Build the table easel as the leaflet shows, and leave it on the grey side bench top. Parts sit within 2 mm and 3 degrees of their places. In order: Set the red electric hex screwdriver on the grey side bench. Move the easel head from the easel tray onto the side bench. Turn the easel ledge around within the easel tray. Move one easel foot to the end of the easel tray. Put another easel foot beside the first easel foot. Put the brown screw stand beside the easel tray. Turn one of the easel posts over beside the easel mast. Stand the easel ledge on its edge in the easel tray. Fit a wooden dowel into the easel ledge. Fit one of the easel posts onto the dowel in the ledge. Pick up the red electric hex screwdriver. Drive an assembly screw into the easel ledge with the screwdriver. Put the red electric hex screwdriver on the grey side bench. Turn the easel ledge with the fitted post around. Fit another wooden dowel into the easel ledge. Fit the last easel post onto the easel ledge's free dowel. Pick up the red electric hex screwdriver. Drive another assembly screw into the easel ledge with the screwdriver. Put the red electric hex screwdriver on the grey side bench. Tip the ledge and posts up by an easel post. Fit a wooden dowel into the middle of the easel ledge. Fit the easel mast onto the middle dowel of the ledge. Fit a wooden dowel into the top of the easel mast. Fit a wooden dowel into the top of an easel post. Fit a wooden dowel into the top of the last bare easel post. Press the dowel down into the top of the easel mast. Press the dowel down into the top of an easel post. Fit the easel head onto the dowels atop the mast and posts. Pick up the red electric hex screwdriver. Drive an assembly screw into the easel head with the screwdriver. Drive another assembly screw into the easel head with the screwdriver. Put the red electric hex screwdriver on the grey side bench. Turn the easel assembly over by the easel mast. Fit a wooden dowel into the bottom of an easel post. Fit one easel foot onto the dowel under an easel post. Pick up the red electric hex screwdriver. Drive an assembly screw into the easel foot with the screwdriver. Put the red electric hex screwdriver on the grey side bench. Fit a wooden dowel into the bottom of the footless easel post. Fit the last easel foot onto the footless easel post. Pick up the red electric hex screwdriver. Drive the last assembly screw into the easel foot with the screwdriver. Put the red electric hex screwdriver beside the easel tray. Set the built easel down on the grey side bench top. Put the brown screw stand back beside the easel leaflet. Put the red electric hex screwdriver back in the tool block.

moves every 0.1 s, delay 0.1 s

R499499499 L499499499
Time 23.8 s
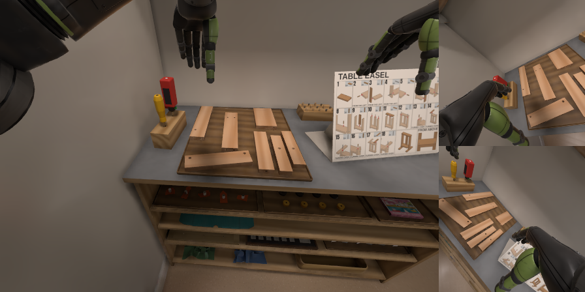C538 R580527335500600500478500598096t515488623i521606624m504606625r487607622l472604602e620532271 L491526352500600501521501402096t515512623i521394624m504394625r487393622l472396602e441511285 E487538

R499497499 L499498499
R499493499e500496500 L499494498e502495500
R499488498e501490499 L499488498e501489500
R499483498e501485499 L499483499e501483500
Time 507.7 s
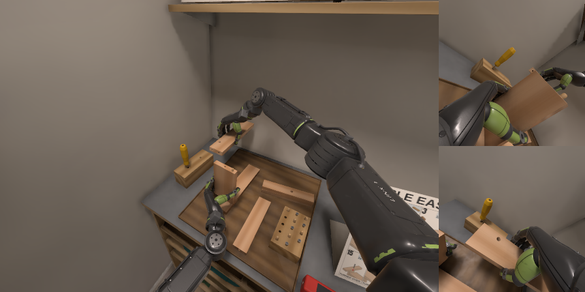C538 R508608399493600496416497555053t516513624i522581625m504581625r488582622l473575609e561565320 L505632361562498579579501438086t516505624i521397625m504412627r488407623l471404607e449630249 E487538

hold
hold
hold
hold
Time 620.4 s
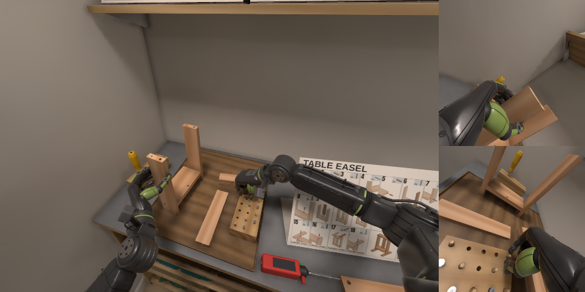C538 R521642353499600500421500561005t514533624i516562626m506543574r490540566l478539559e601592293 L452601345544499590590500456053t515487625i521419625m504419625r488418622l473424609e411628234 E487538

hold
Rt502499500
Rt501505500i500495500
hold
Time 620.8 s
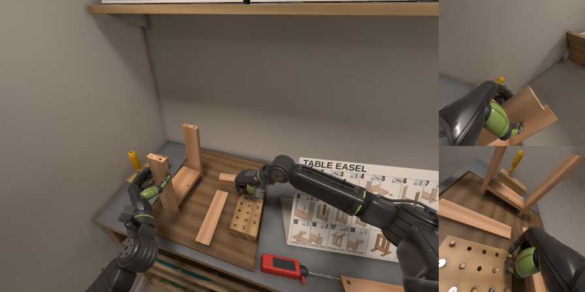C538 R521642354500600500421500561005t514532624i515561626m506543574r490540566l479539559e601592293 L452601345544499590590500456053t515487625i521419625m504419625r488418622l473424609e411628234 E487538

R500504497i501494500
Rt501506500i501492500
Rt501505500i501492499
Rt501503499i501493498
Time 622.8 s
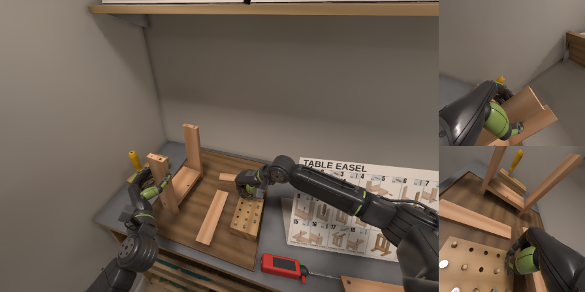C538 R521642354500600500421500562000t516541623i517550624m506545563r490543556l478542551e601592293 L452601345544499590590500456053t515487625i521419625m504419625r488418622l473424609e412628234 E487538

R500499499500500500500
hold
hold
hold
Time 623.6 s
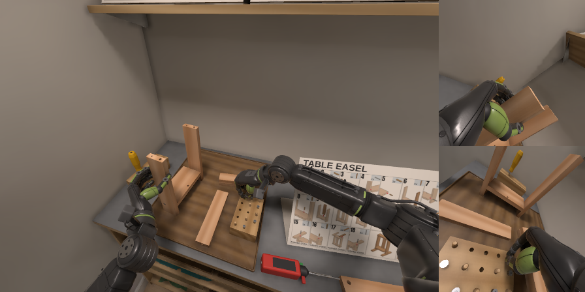C538 R521642353500600500421500562000t516541623i517551624m506545563r490543556l478542551e601592293 L452601345543499590590500457053t515487624i521419625m504419625r488418622l473424609e411628234 E487538

Rt501509496
Rt500508497i501493497
Rt500502498i500500499m500500502r500498502l500499501
Rt500494500i499509501m500499507r500498506l501498505
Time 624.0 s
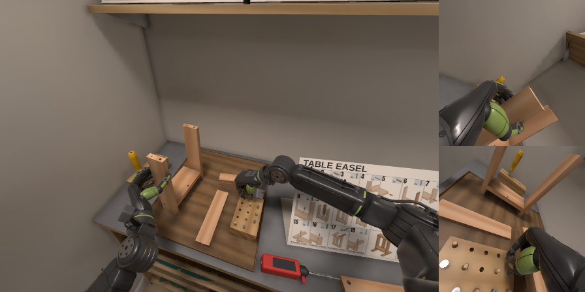C538 R521642353500600500421500562000t515540623i517551624m506545563r490542556l478542551e601592293 L452601345543499590590500457053t515487624i521419625m504419625r488418622l473424609e411628234 E487538

Rt499490501i498512502r500498509
Ri498512502
Rt500495501i498509501m500500502r500500504l500500502
Rm500500502
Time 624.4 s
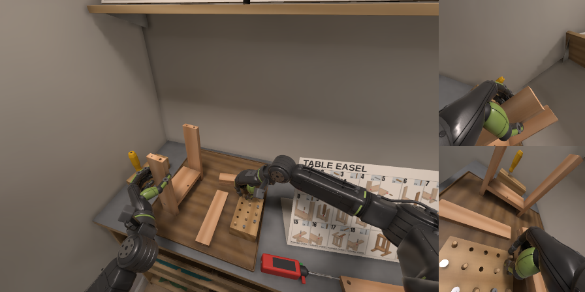C538 R521642353500600500421500562008t514531624i515563626m506544570r490540565l479540556e601592293 L452601345543499590590501457053t515487624i521419625m504419625r488418622l473424609e411628234 E487538

Rt501500500i500501500m500500502l500500502
Rt501501500i500499500m500500502
Rm500500502
Rt501502501l500500501
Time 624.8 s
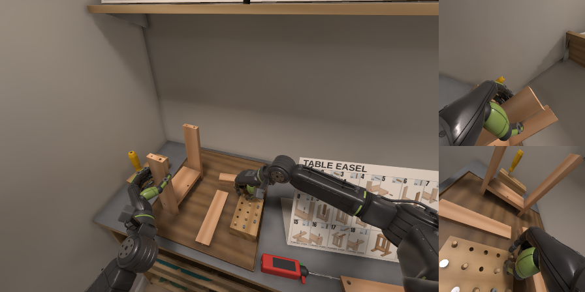C538 R521642353500600500421500562008t515531624i515564626m507544573r490540566l478540558e601592293 L452601345543499590590501457053t515487624i521419625m504419625r488418622l473424609e411628234 E487538

R499499499m500500502
R500497499t501502500
R502494500t501502500l501499501
R502491501t500501500
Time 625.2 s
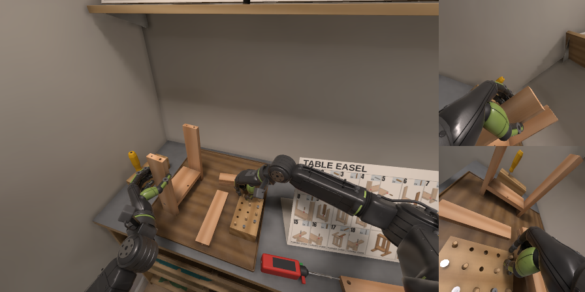C538 R522641353500600500421500562006t515533625i515564626m507544574r490540566l478540559e601591293 L452601345543499590590500457053t515487624i521419625m504419625r488418622l473424609e411628234 E487538

R501490501t500499500
R500492500
R500495499
R499497499
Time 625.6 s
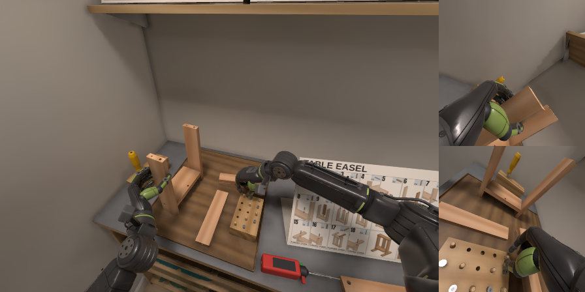C538 R522638354500600500421500562007t515532625i515564626m507544574r490540566l479539560e602590293 L452601345543499590590500457053t515487624i521419625m504419625r488418622l473424609e411628234 E487538

hold
hold
R500498499
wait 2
R500505499
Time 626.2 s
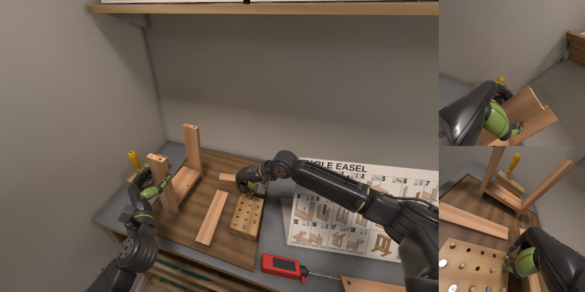C538 R522637354500600500421500562007t515532625i515564626m507544574r490540566l479539560e602590293 L452601345543499590590500457053t515487624i521419625m504419625r488418622l473424609e411628234 E487538

R500511500
R500510499
R500506499
hold
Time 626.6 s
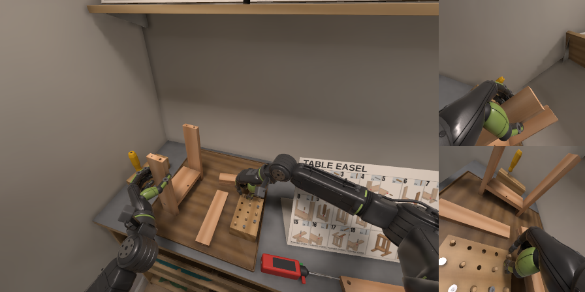C538 R522642354500600500421500562007t515532625i515564626m507544574r490540566l479539560e601592293 L452601345543499590590500457053t515487624i521419625m504419625r488418622l473424609e411628234 E487538

R499500499
Rt500505500i501495500
hold
Rt500506500i501495500
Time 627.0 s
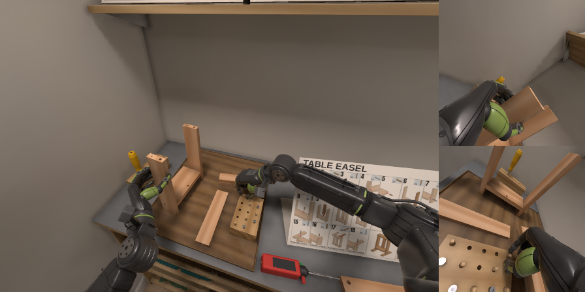C538 R522641354500600500421500562003t515535625i516562626m507544574r490540566l479539560e601592293 L452601345543499590590501457053t515487624i521419625m504419625r488418622l473424609e411628234 E487538

Rt500506500i501494500
Rt500505500i501493500
Rt500501500i501492499
Rt500506498i501492497m500500499
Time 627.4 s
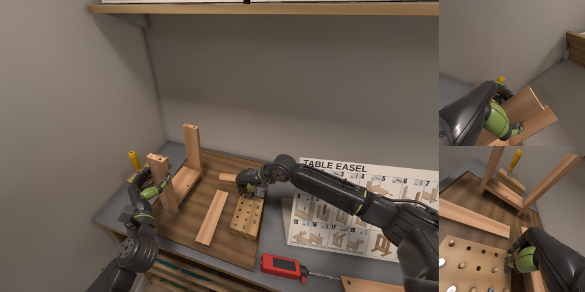C538 R522641354500600500421500562000t515538625i516558627m507544574r490540566l479539560e601592293 L452601345543499590590500457053t515487624i521419625m504419625r488418622l473424609e411628234 E487538

Rt501511496i502488495m500500497r500500498l500500498
Rt501515494i502484493r500500497
Rm500500497r500500497l501500497
Rt502514495i502485495m500500497r500500497
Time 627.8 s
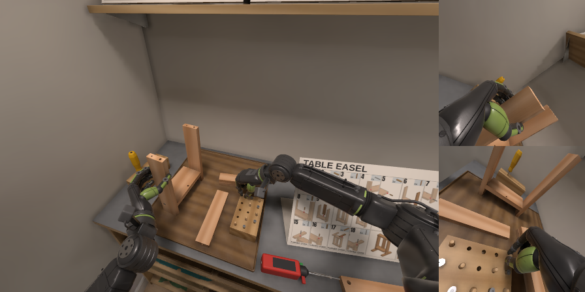C538 R522641354499600500421500562000t515539624i516556626m507544571r490540563l479539557e601592293 L452601345543499590590500457053t515487624i521419625m504419625r488418622l473424609e411628234 E487538

Rm500500497r500500497l501501497
Rm500500497r500500497
hold
Rm500500497r500501497l500500498
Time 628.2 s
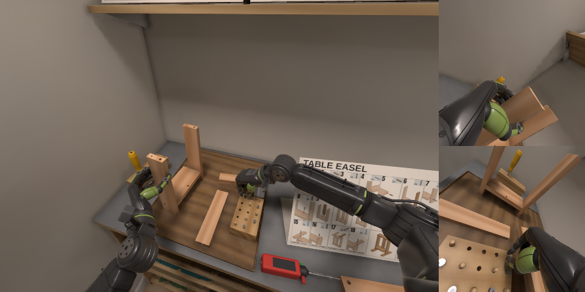C538 R522641354499600500421500562000t515539624i516556626m507544568r490540560l479540554e601592293 L452601345543499590590500457053t515487624i521419625m504419625r488418622l473424609e411628234 E487538

R501501499
R502501499500501499500m500500497r500501498l500500498
hold
Rm500501498r500501498l500501499
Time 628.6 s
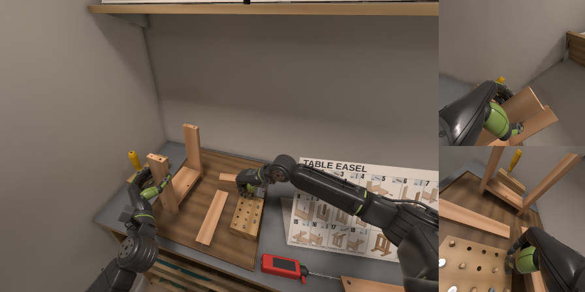C538 R522641354500600500422500562000t515539624i516556626m507544564r490541558l479540552e601592293 L452601345543499590590500457053t515487624i521419625m504419625r488418622l473424609e412628234 E487538

hold
hold
R500499499500500500500i502486495m500500499r499502499l500501499
hold
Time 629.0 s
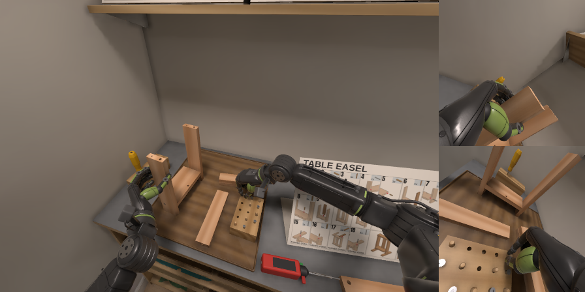C538 R522641354500600500422500562000t515539624i516556626m507545563r490542556l478541551e601592293 L452601345543499590590500457053t515487624i521419625m504419625r488418622l473424609e412628234 E487538

hold
hold
hold
Rt501507498i501493498
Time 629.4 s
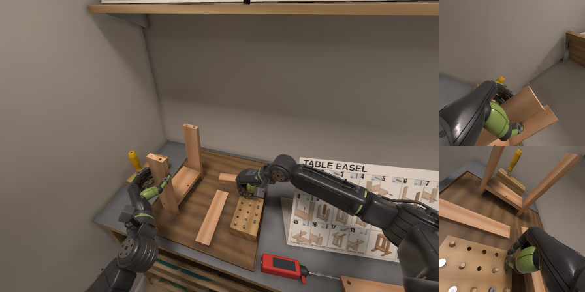C538 R522641354500600500422500562000t515539624i516556626m507545563r490543556l478542551e601592293 L452601345543499590590500457053t515487624i521419625m504419625r488418622l473424609e411628234 E487538

Rt500499500i500499500
Rt500498500i500502500
Rt500496500i499504500
Rt500495499i499507499m500500502r500499502l500499501
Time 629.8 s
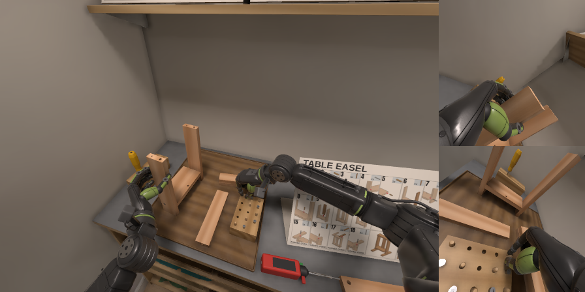C538 R522641354500600500422500562000t515536625i516557626m507545563r490543556l478542551e601592293 L452601345543499590590500457053t515487624i521419625m504419625r488418622l473424609e411628234 E487538

Rm500497504r501496504l501498505
Ri499505499m500500505r500499505l500499504
Rt500499500i500501500m500498505r500499503l501498504
Ri500499500m499500507r500501504l501499504
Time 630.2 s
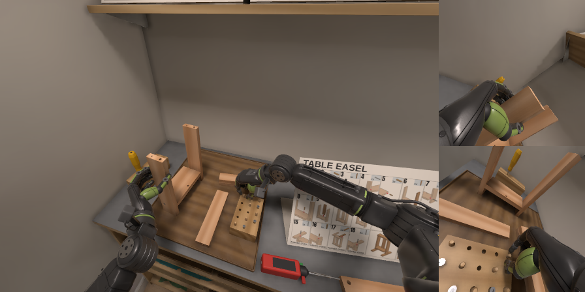C538 R522641354500600500422500562006t515532624i515564625m507544568r490541561l478540555e601592293 L452601345543499590590500457053t515487624i521419625m504419625r488418622l473424609e411628234 E487538

Ri500498500l501499504
Ri500498500r500501503
Rm500501502r500500502
Rm500500501 Lt505448480m499518495r501509499
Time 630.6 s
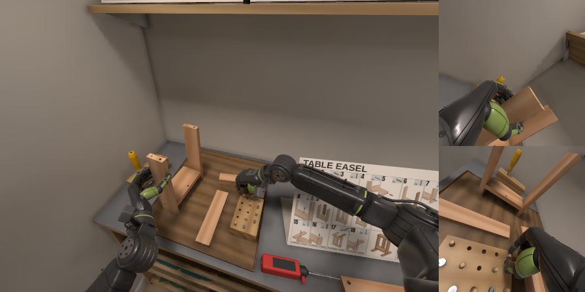C538 R522641354500600500422500562006t515532624i515562625m506543574r490541564l479539559e601592293 L452601345543499590590501457053t515487624i521419625m504419625r488418622l473424609e411628234 E487538

Rr500499501
Rr500499501
hold
hold
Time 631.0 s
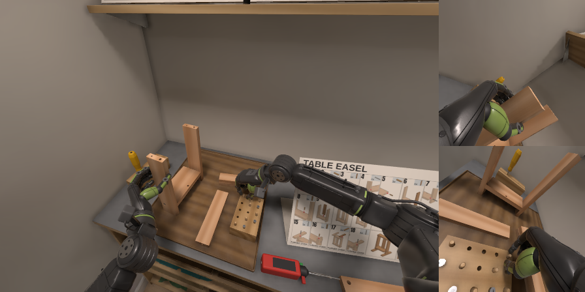C538 R522641354500600500422500562005t515532624i515561625m506543574r490540566l479539559e601592293 L452601345544499590590501456053t515487624i521419625m503419625r488419622l473424609e411628234 E487538

hold
hold
hold
hold
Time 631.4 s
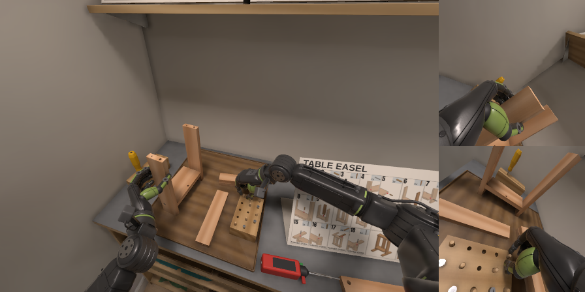C538 R522641354500600500422500562005t515532624i515561625m506543574r490540566l479539559e601592293 L452601345544499590590501456053t515487624i521419625m503419625r488419622l473424609e411628234 E487538

hold
hold
hold
hold
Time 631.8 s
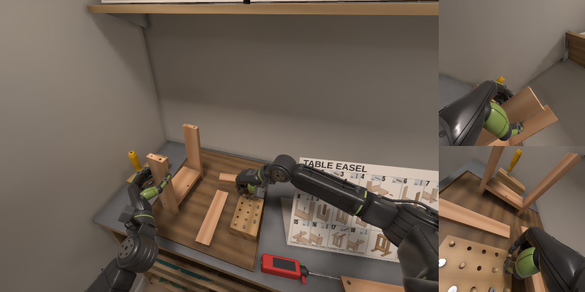C538 R522641354500600500422500562005t515532624i515561625m506543574r490540566l479539559e601592293 L452601345544499590590501456053t515487624i521419625m503419625r488419622l473424609e411628234 E487538

hold
hold
hold
hold
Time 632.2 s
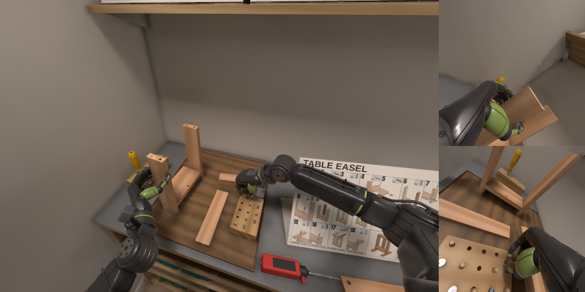C538 R522641354500600500422500562005t515532624i515561625m506543574r490540566l479539559e601592293 L452601345544499590590501456053t515487624i521419625m503419625r488419622l473424609e411628234 E487538

hold
hold
hold
hold
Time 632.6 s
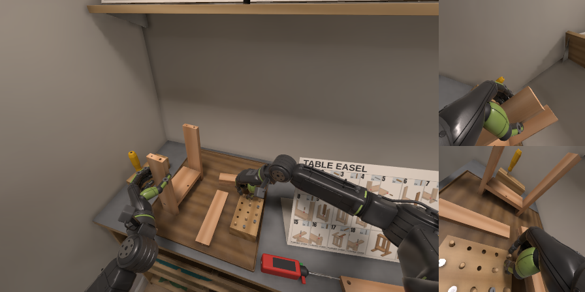C538 R522641354500600500422500562005t515532624i515561625m506543574r490540566l479539559e601592293 L452601345544499590590501456053t515487624i521419625m503419625r488419622l473424609e411628234 E487538

hold
hold
hold
hold
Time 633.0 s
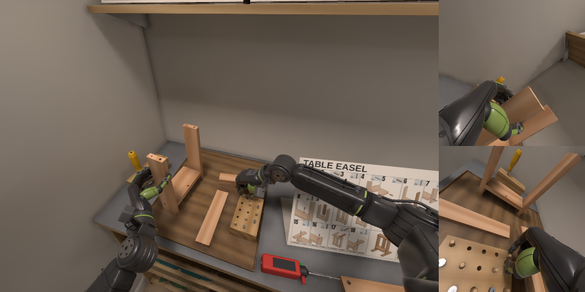C538 R522641354500600500422500562005t515532624i515561625m506543574r490540566l479539559e601592293 L452601345544499590590501456053t515487624i521419625m503419625r488419622l473424609e411628234 E487538

hold
hold
hold
hold
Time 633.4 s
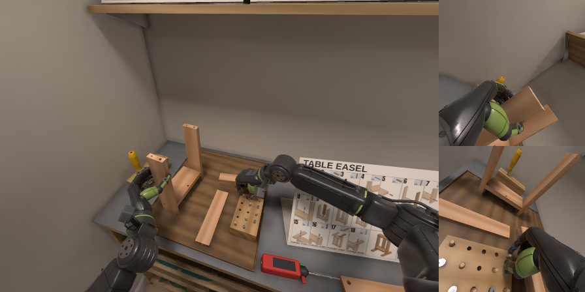C538 R522641354500600500422500562005t515532624i515561625m506543574r490540566l479539559e601592293 L452601345544499590590501456053t515487624i521419625m503419625r488419622l473424609e411628234 E487538

hold
Lt504448479m501518495
hold
hold
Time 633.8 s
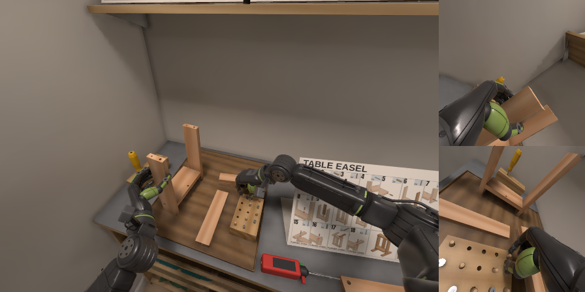C538 R522641354500600500422500562005t515532624i515561625m506543574r490540566l479539559e601592293 L452601345544499590590501456053t515487624i521419625m504419625r488419622l473424609e411628234 E487538

hold
hold
hold
hold
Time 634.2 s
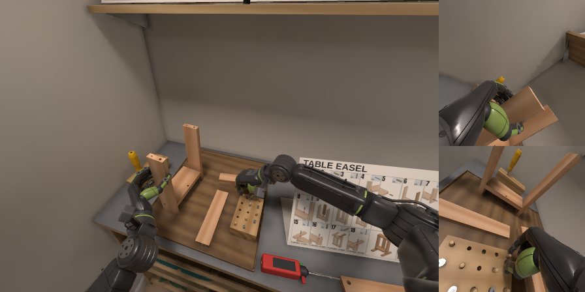C538 R522641354500600500422500562005t515532624i515561625m506543574r490540566l479539559e601592293 L452601345543499590590501457053t515487624i521419625m504419625r488418622l473424609e411628234 E487538

hold
hold
hold
hold
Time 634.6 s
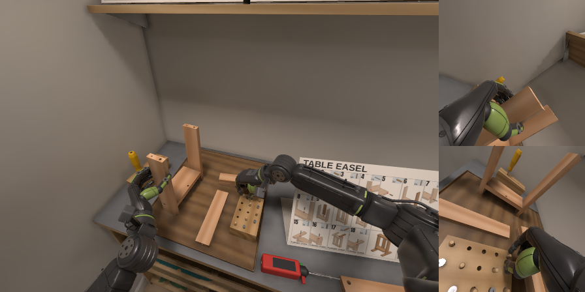C538 R522641354500600500422500562005t515532624i515561625m506543574r490540566l479539559e601592293 L452601345543499590590501457053t515487624i521419625m504419625r488418622l473424609e411628234 E487538

R500500499
R501500499500500499500t500504500i500495500
R501500498
Rt500504500i501494500
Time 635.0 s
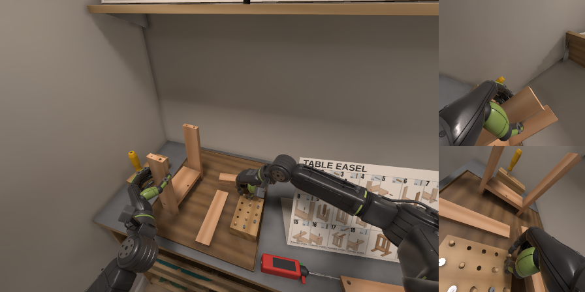C538 R522641354500600500422500562002t515535624i515560626m506543574r490540566l479539559e601592293 L452601345543499590590501457053t515487624i521419625m504419625r488419622l473424609e411628234 E487538

Rt500504500i501492499
Ri501491499
Rt500503501
Rt500501500i501494498
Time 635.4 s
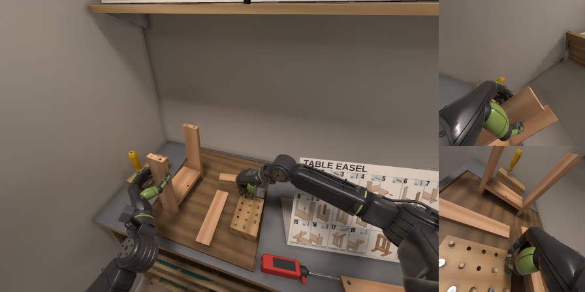C538 R522641354500600500422500562000t515537625i516557627m506543574r490540566l479539559e601592293 L452601345543499590590501457053t515487624i521419625m504419625r488418622l473424609e412628234 E487538

Rt501506498i502491497m500500499r500500499
Rt501511495i502488495m500500497r500500497l500500498
Rt502513495i502487495l501500497
Rm500500497r500500497
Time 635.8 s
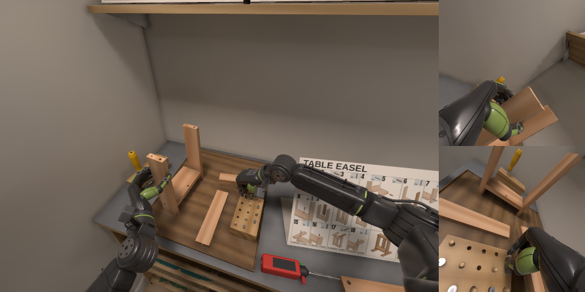C538 R522641354500600500422500562000t515538624i516555626m506543572r490540563l479539557e601592293 L452601345543499590590501457053t515487624i521419625m504419625r488418622l473424609e411628234 E487538

Rt502511496m500500497r500500497l501501497
Rm500500497r500500497
Rm500500497r500500497l500500498
Rm500500497r500501497l500500498
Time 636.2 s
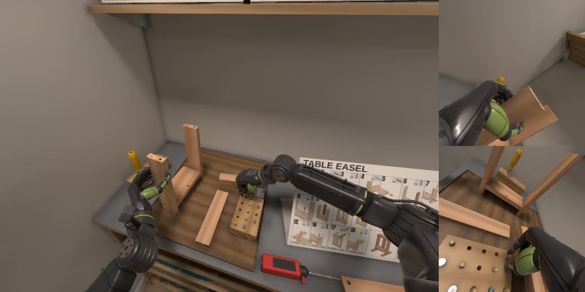C538 R522641354500600500422500562000t515538624i516555626m506544568r490540560l479539554e601592293 L452601345543499590590501457053t515487624i521419625m504419625r488418622l473424609e411628234 E487538

Rt501508497i501491497r500500498
Rt500503499i500497499m500500501r500500501l500501500
Rt500499500i500501500m500500502l500500501
Rt500497500i500503500
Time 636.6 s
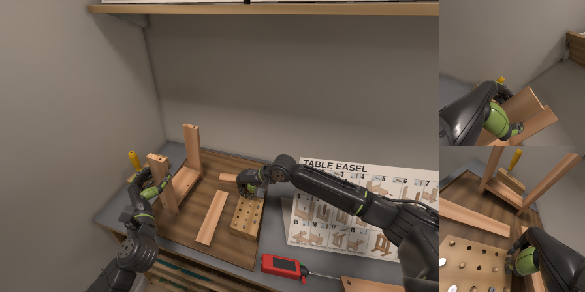C538 R522641354500600500422500562000t515537624i516556626m506544568r490540559l479540554e601592293 L452601345543499590590501457053t515487624i521419625m504419625r488418622l473424609e411628234 E487538

R500501499t500496500i499504500
Rl501500501
Rt501500500i499504500
Rt500501500i499505501
Ri499505501
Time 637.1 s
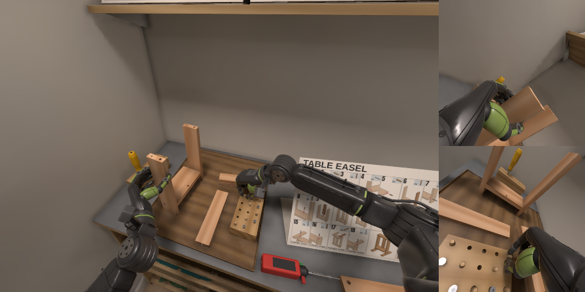C538 R522642354500600500422500562002t515534624i516557625m506544568r491540560l479540555e601592293 L452601345543499590590501457053t515487624i521419625m504419625r488418622l473424609e411628234 E487538

R500500500i499505501
R501500500i499506501
hold
R500500500i499505501
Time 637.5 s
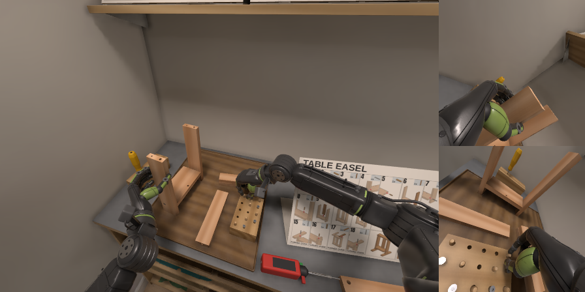C538 R522641354500600500422500562003t515534624i516560625m506544568r491540560l479540555e601592293 L452601345543499590590501457053t515487624i521419625m504419625r488418622l473424609e411628234 E487538

Rt500504501i500498501m500500506r500500506l500499505
Rt500504500i500496500
Rt500505500i501494500
Rt500505500i501493500
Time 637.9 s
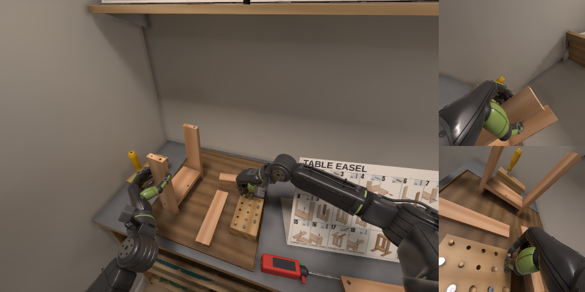C538 R522641355500600500422500562000t515537625i516557626m506544574r491540566l479539559e601592293 L452601345543499590590501457053t515487624i521419625m504419625r488419622l473424609e411628234 E487538

Rt501503499i501496498
Rt501507497i501492497m500500498r499500498l500501499
Rt502512495i502488495m500500497r500500497l501500497
Rm500500497r500500497l501500497
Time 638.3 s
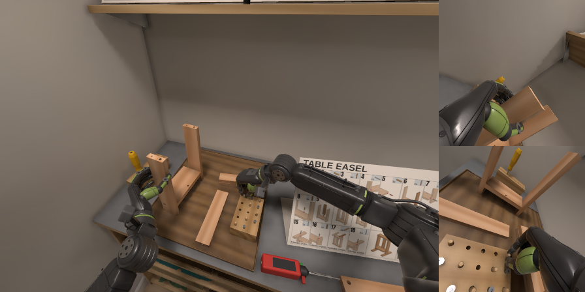C538 R522641354500600500422500562000t515539624i516556626m506544572r490541564l479539558e601592293 L452601345543499590590501457053t515487624i521419625m504419625r488418622l473424609e411628234 E487538

Rm500500497r500500497l501500497
Rt501510497m500500497r500500497l500500497
Ri502488496m500500497r500500497
Rm500500497r500500497l500500498
